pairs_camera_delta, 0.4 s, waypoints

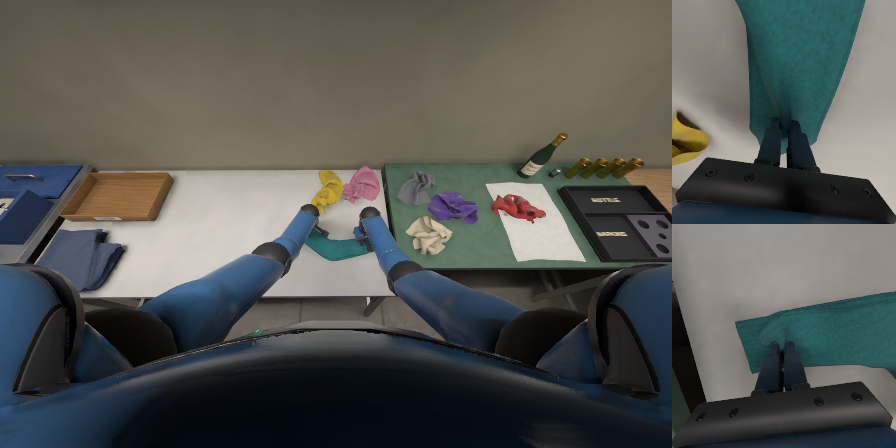R 126 83 1026, 0 50 87, -97 22 -13, 9. L -141 38 1052, -18 34 92, -67 65 -37, 14. Base. Head 0 60. Camera 950, 0 -50 -87

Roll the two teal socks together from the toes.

R: position x=+9 y=-2 z=+1 rotation rx=+0.0 ry=+0.0 rz=-0.1 grip=+26 | L: position x=+5 y=-5 z=+3 rotation rx=+0.1 ry=+0.0 rz=+0.0 grip=+14 | base forward=+0 left=+0 turn_left=+0.0
